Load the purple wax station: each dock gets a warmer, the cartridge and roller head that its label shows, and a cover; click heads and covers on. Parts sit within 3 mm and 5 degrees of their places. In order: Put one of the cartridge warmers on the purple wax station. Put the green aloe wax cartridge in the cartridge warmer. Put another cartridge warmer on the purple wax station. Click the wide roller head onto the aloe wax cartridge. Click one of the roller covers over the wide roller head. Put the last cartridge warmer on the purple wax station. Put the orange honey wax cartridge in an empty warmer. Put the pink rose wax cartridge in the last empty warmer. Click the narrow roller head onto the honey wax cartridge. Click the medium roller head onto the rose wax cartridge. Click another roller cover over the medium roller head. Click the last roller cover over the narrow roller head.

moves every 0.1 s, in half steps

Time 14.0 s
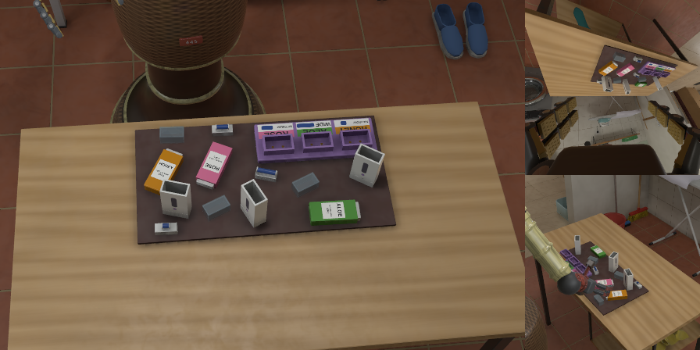C560 R424829535548564440585484551132e447709620

R500496503
R502502504
R503512503e500516500
R503526503e502532501
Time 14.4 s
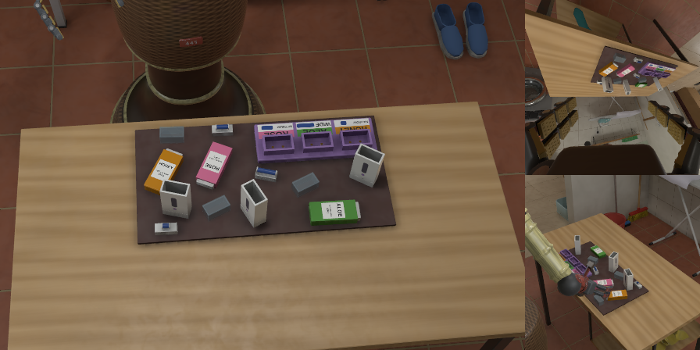C560 R424831535548564440585484551132e446710620

R503540503e498542499
R500548503e492544494
R500548503e492544494
R500540503e498542499
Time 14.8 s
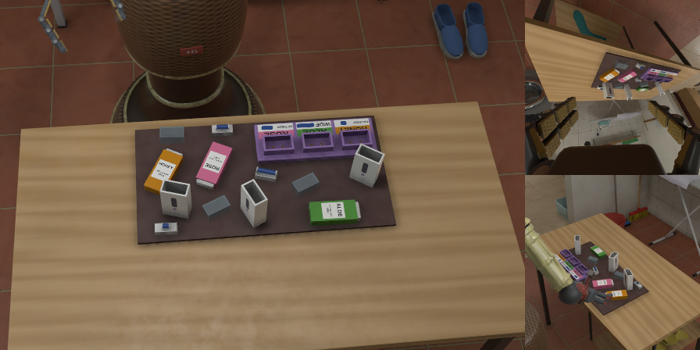C560 R424842535548564440584484551132e445719619

R502536501e502540501
R503536503e502540501
R503538503e500540500
R500538503e500540500
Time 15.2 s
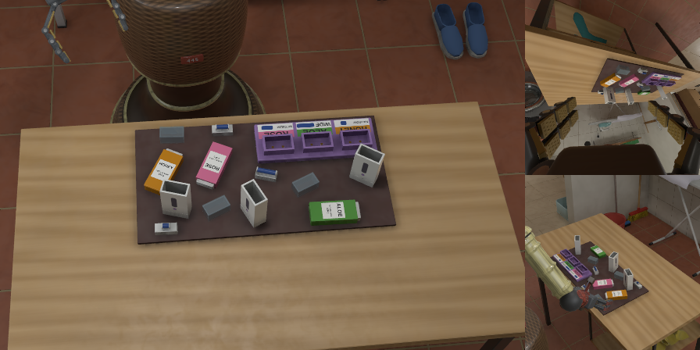C560 R424851535548564440585484551132e445728619

R500536503e500542500
R500536503e502542501
R502530501e505540504
R502518501e508530506
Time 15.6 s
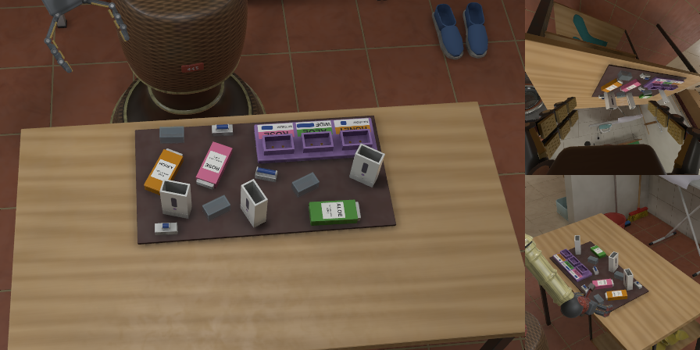C560 R424859535548564440585484551132e446737620

hold
hold
hold
hold
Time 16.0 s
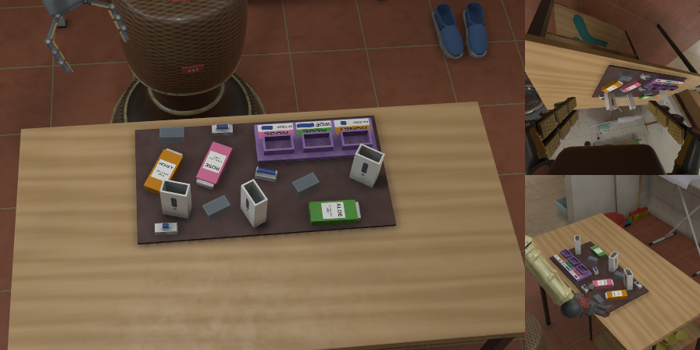C560 R424859535548564440585484551132e447739620

hold
R509490489502496501460
R519484471502492504460
R532492446504486508460
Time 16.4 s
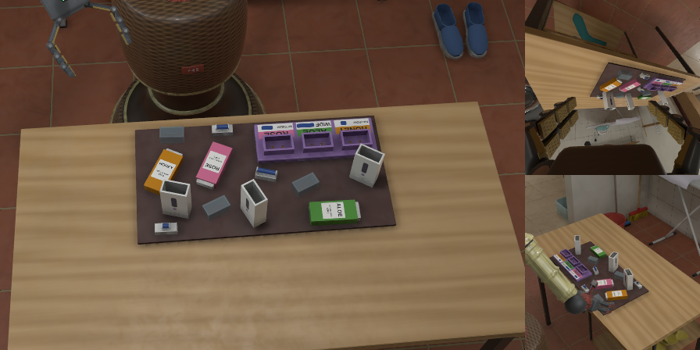C560 R425858532549565442583485553132e447738619

R541502425505478509500
R546508416507474511460
R544510415505472512460
R543508419504470514460
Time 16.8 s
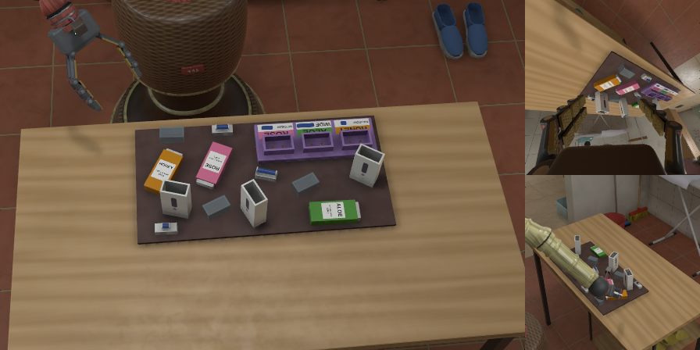C560 R436860512553573458571489570100e444740608

R541506425506468515460
R541506428503468515460
R541508428503470515500
R540508427500470516500
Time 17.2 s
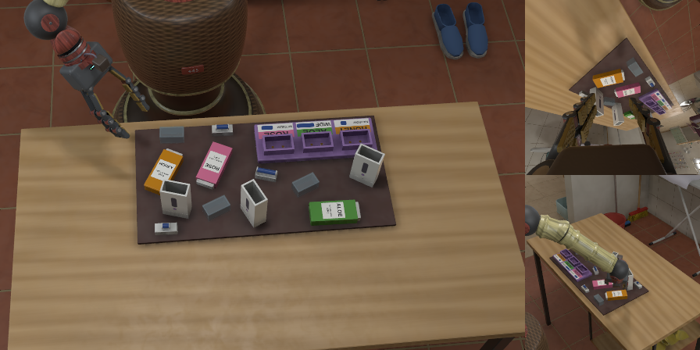C560 R444862495552581474553493584063e443744593

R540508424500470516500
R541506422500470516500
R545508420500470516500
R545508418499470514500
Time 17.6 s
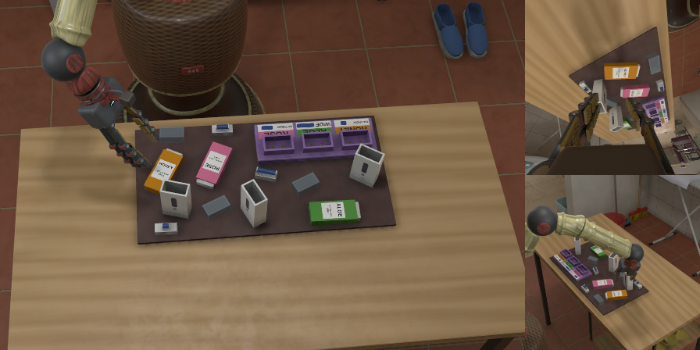C560 R453864477547587487533497594056e444751576

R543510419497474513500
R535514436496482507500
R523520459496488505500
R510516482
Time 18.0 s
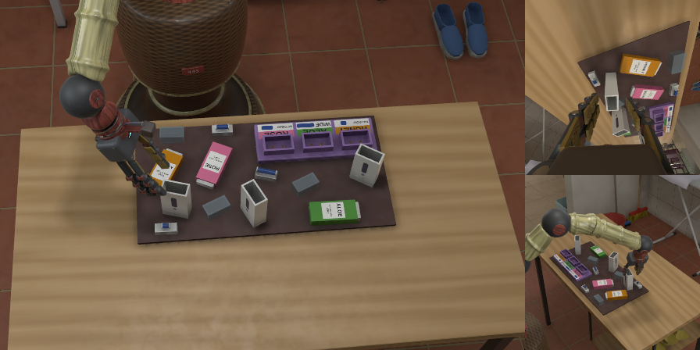C560 R460869464543590492520499598056e447759563

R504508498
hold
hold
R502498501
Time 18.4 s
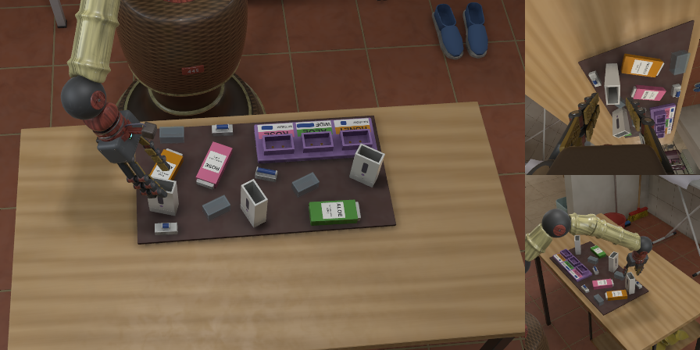C560 R460870464543590491520500598056e447759563

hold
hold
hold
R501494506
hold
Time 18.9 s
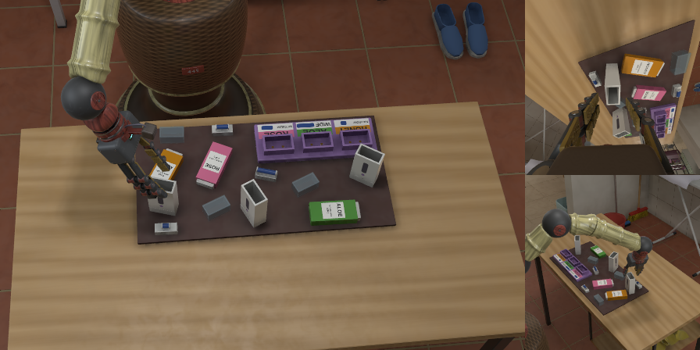C560 R460870464543590491520500598056e447759563

R502494504
hold
hold
R496510505
R489524507502500501500
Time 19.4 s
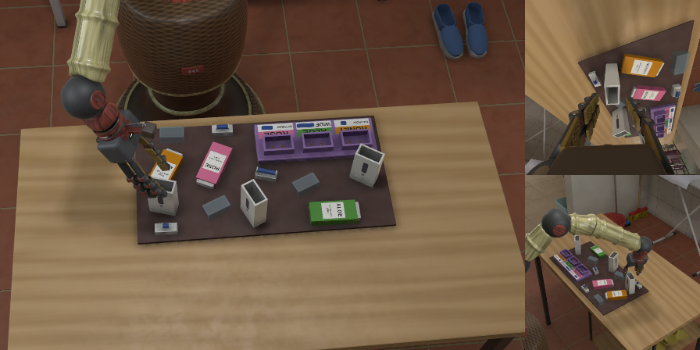C560 R460870465543590491520500598056e447759563

R489538507
R493542502
R503542503
R513536500499502502466
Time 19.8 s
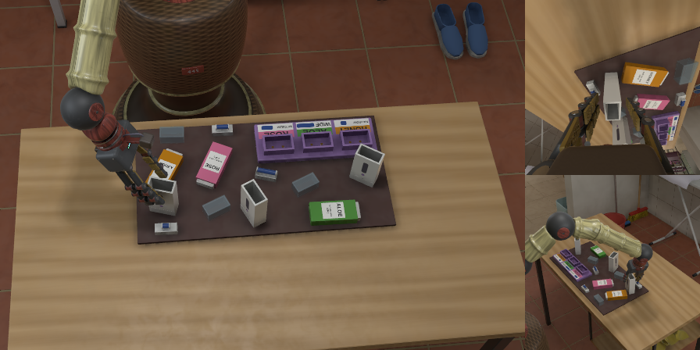C560 R458878465543590492520499598056e446763559

R517532501
R514524501500500500500
R509512502
hold
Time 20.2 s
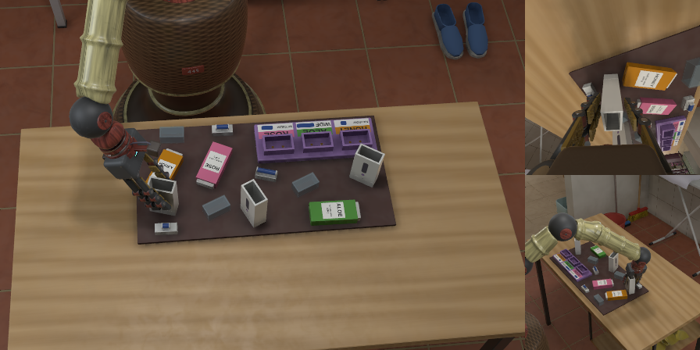C560 R461886465543590492521499598044e447765557

hold
hold
R502496501
hold
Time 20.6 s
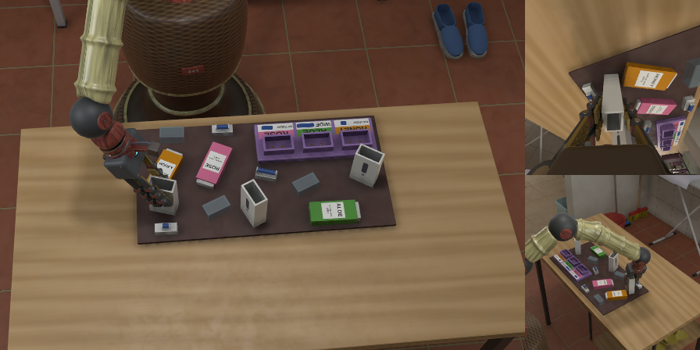C560 R461886465543590491521499598031e447765557

hold
hold
R505472504
R512450507500498500500
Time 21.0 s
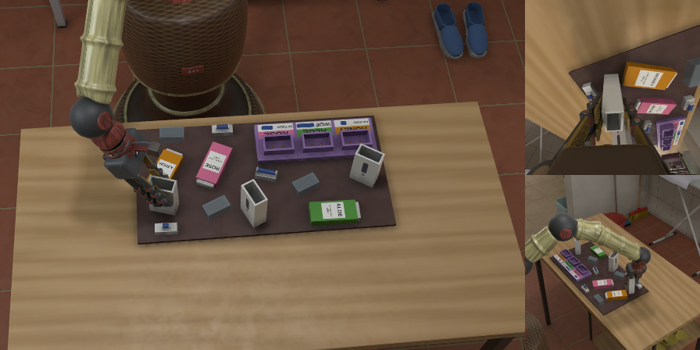C560 R461884465543590492521499598031e447764558

R540442520499496502500
R569452536500494500500
R591466544500492500500
R597482546500490500500
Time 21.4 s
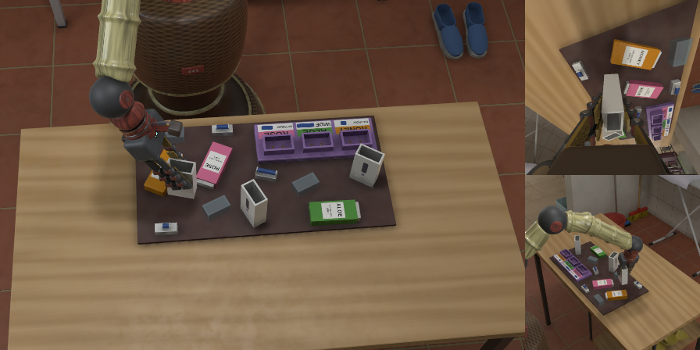C560 R474874471543590493517500599031e454757565

R600490546501490498500
R598488544501490498500
R597488546500488500500
R597488549500488500500
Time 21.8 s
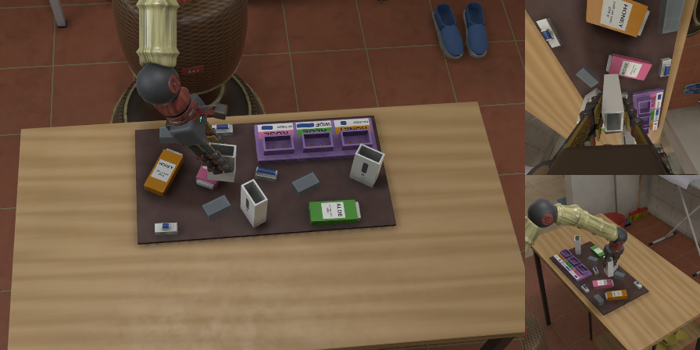C560 R496873480543590496509500600031e463753571

R597488549500490497500
R597488546500490497500
R597488546501488498500
R597488546501488498500
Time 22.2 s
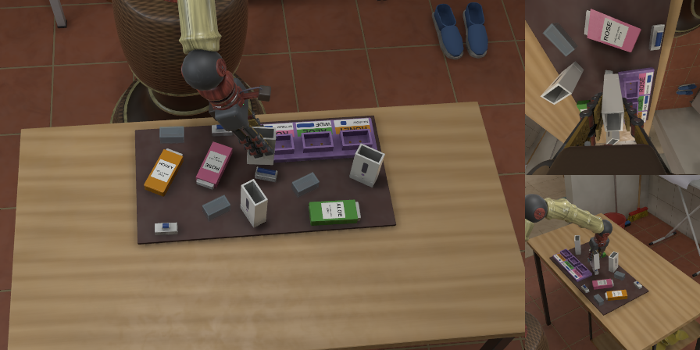C560 R517871491543590500501500600031e471750577

R595488545501490498500
R594488546498490499500
R594488546498492499500
R590490545501494498500
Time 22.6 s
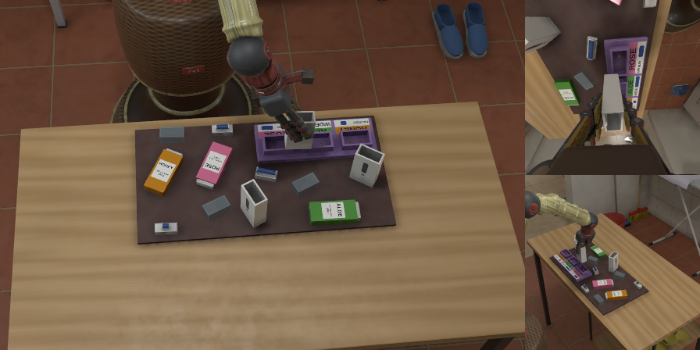C560 R538870501543590502494500600031e479749581

R567502532501494498500
R539514519
R514516509
R500510503
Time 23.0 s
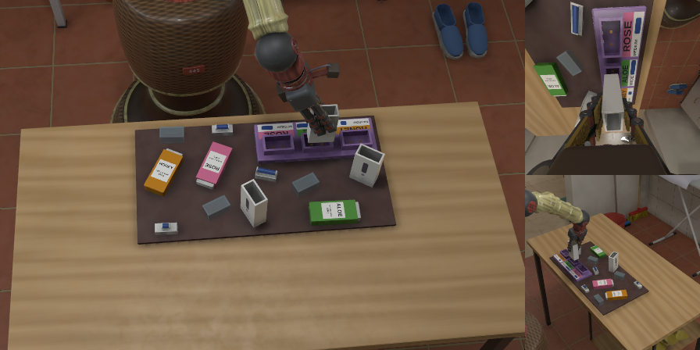C560 R549872505543590504491500600031e483750581

hold
R496498502
hold
hold
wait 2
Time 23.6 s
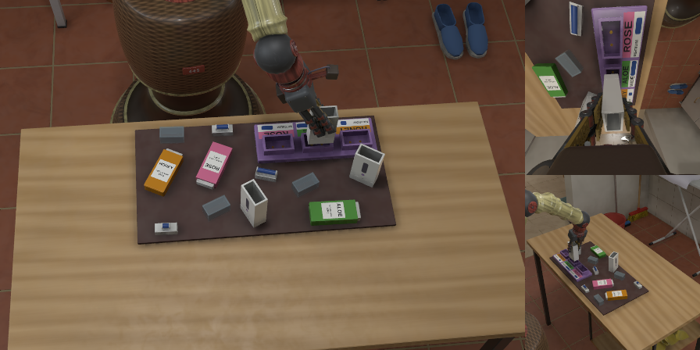C560 R549873505543590504491500600031e483750581

R494496501
hold
hold
R497496500
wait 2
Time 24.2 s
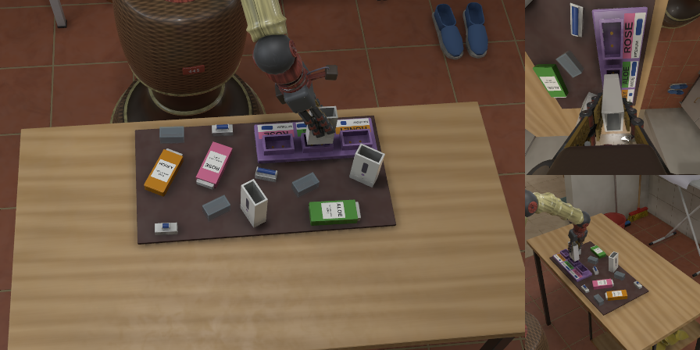C560 R548873505543590504491500600031e483751581

R496500505
R495502506501500498500
R495504506
R496504505
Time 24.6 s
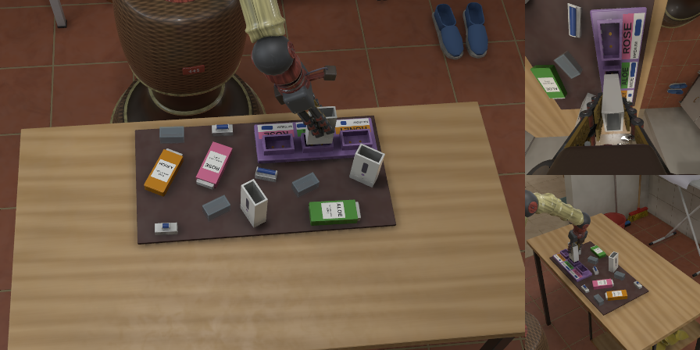C560 R548874506543590505491499600031e483751580

R496506505500498500500
R497506503
R497506500
R497506500
